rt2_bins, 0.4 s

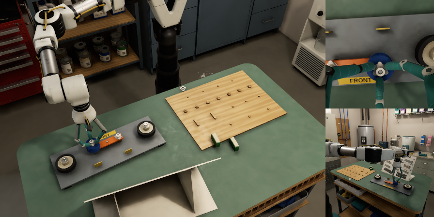R 483 -587 82, -1 -1 -100, -52 -85 1, 23, tips 0 -17 199, 15 9 199, -17 9 199. Base. Camera 1289 -651 1066, -62 29 -73, 45 89 -2

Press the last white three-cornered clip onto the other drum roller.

0 127 130 136 128 128 128 216 128 128 128 129 128 128 128 128 128 128 128 128
